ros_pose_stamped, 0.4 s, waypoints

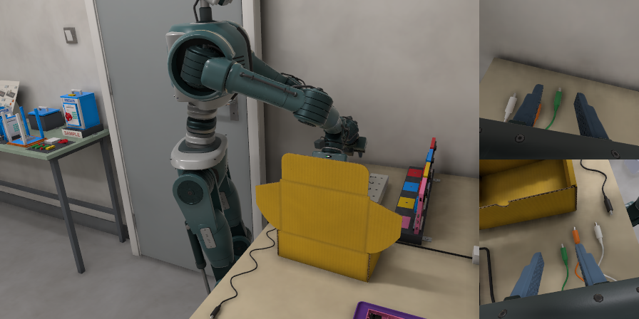R 389 -112 92, -18 -51 -84, -93 36 -3, 46. L 532 263 70, 23 68 -70, 94 -34 -2, 46. Base. Camera 281 -1260 676, -13 92 -38, 99 12 -6
right_pose: {position: {x: 0.3895, y: -0.1117, z: 0.0924}, orientation: {x: 0.537, y: -0.794, z: 0.170, w: 0.227}}
right_gripper: {position: 0.0465}
left_pose: {position: {x: 0.5317, y: 0.2633, z: 0.0698}, orientation: {x: -0.756, y: -0.527, z: -0.313, w: 0.230}}
left_gripper: {position: 0.0459}
base: {forward: 0.0000, left: 0.0000, turn_left: 0.000}

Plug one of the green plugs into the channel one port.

right_pose: {position: {x: 0.3896, y: -0.1119, z: 0.0884}, orientation: {x: 0.538, y: -0.795, z: 0.167, w: 0.225}}
left_pose: {position: {x: 0.5286, y: 0.2658, z: 0.0630}, orientation: {x: -0.756, y: -0.527, z: -0.313, w: 0.231}}
base: {forward: 0.0004, left: 0.0001, turn_left: 0.000}
